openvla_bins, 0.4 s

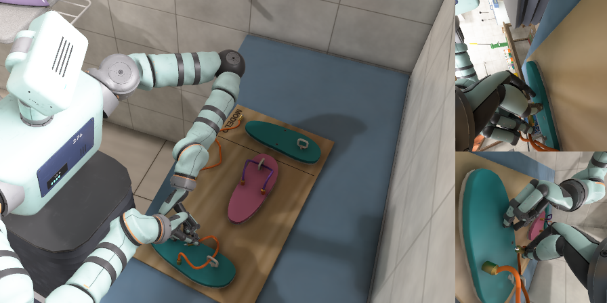R -75 213 1126, 60 66 46, 33 -73 60, 0, tips 12 33 106, 14 42 105, 5 38 53. L -120 208 1162, 35 93 8, 88 -36 31, 8, tips 13 -25 104, 13 -54 105, 5 -36 63. Base. Camera 1874, 3 -63 -78

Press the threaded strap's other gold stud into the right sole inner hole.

128 135 136 134 78 110 0 128 132 126 129 125 125 128 128 128 128 128 128 128 128 128 25 128 129 129 128 128 128 128 128 128 128 128 128
